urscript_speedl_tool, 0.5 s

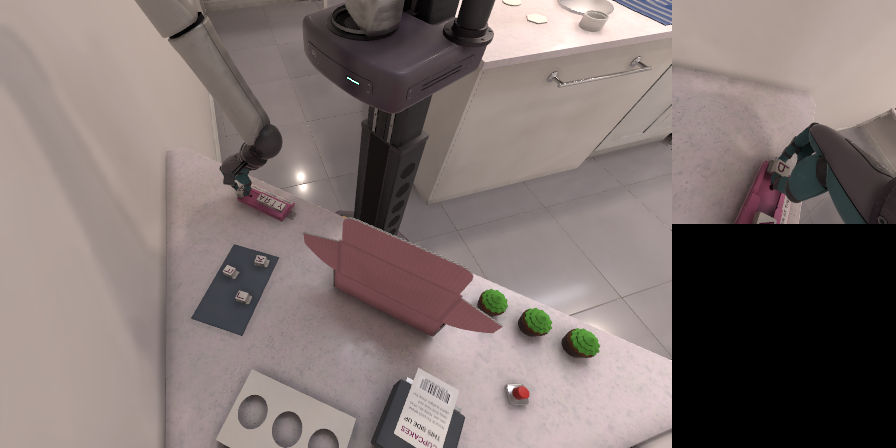R -257 663 570, 0 100 0, -88 0 48, 7, tips 16 31 124, 16 61 125, 6 45 63, -10 43 56, -22 42 51. Base. Camera 693, 1 82 57, 100 -1 0

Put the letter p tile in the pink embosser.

speedl(in_tool([0.001, -0.023, 0.000, 0.00, 0.00, 0.00]), a=5)
rq_move(255)
set_thumb([0.000, 0.000, 0.000])
set_index([0.000, 0.000, 0.000])
set_middle([0.000, 0.000, 0.000])
set_ring([0.000, 0.000, 0.000])
set_little([0.000, 0.000, 0.000])
set_base([0.000, 0.000, 0.000])
